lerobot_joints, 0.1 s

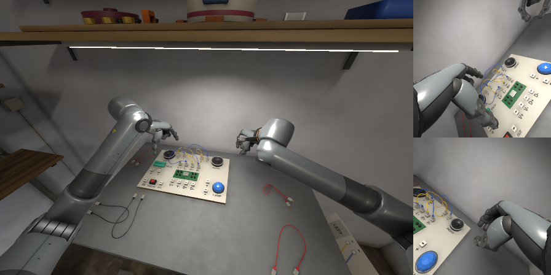R joints 37 61 -36 126 39 -73 65, 588 -147 1080, 13 17 -98, 99 1 14, 23, tips 17 27 123, 25 67 124, 6 67 125, -13 40 67. L joints 36 39 -14 114 50 -92 12, 598 176 1100, 1 1 -100, -86 50 -1, 71, tips 17 13 122, 29 -106 123, 6 -44 75, -13 -40 67. Torso joints 699. Base. Head 0 36. Camera 138 0 1470, 81 0 -59, 0 -100 0
{"right_j1.pos": 37.3, "right_j2.pos": 60.8, "right_j3.pos": -36.2, "right_j4.pos": 126.1, "right_j5.pos": 39.2, "right_j6.pos": -73.2, "right_j7.pos": 65.1, "right_grip.pos": 24, "right_thumb_x.pos": 16.9, "right_thumb_y.pos": 27.0, "right_thumb_z.pos": 123.4, "right_index_x.pos": 25.3, "right_index_y.pos": 66.7, "right_index_z.pos": 124.3, "right_middle_x.pos": 5.6, "right_middle_y.pos": 66.9, "right_middle_z.pos": 124.6, "right_ring_x.pos": -13.1, "right_ring_y.pos": 40.4, "right_ring_z.pos": 66.7, "left_j1.pos": 36.4, "left_j2.pos": 38.9, "left_j3.pos": -14.1, "left_j4.pos": 114.1, "left_j5.pos": 50.1, "left_j6.pos": -92.4, "left_j7.pos": 12.2, "left_grip.pos": 74, "left_thumb_x.pos": 17.1, "left_thumb_y.pos": 12.7, "left_thumb_z.pos": 121.6, "left_index_x.pos": 29.0, "left_index_y.pos": -105.6, "left_index_z.pos": 123.5, "left_middle_x.pos": 5.6, "left_middle_y.pos": -43.8, "left_middle_z.pos": 75.0, "left_ring_x.pos": -13.1, "left_ring_y.pos": -40.0, "left_ring_z.pos": 66.8, "t1.pos": 699.4, "forward.pos": 0.0, "left.pos": 0.0, "turn_left.pos": 0.0, "pan.pos": 0.1, "tilt.pos": 36.0}

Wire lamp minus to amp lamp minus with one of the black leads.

{"right_j1.pos": 37.3, "right_j2.pos": 60.8, "right_j3.pos": -36.2, "right_j4.pos": 126.2, "right_j5.pos": 39.2, "right_j6.pos": -73.3, "right_j7.pos": 65.2, "right_grip.pos": 24, "right_thumb_x.pos": 16.8, "right_thumb_y.pos": 27.0, "right_thumb_z.pos": 123.4, "right_index_x.pos": 25.0, "right_index_y.pos": 66.6, "right_index_z.pos": 124.2, "right_middle_x.pos": 5.6, "right_middle_y.pos": 66.3, "right_middle_z.pos": 124.4, "right_ring_x.pos": -13.3, "right_ring_y.pos": 40.3, "right_ring_z.pos": 66.5, "left_j1.pos": 36.3, "left_j2.pos": 38.9, "left_j3.pos": -14.0, "left_j4.pos": 114.2, "left_j5.pos": 50.2, "left_j6.pos": -92.4, "left_j7.pos": 12.3, "left_grip.pos": 73, "left_thumb_x.pos": 17.2, "left_thumb_y.pos": 12.8, "left_thumb_z.pos": 121.6, "left_index_x.pos": 29.3, "left_index_y.pos": -105.6, "left_index_z.pos": 123.4, "left_middle_x.pos": 5.6, "left_middle_y.pos": -43.5, "left_middle_z.pos": 75.3, "left_ring_x.pos": -13.1, "left_ring_y.pos": -40.0, "left_ring_z.pos": 67.0, "t1.pos": 699.4, "forward.pos": -1.2, "left.pos": 0.0, "turn_left.pos": 0.2, "pan.pos": 0.1, "tilt.pos": 36.1}
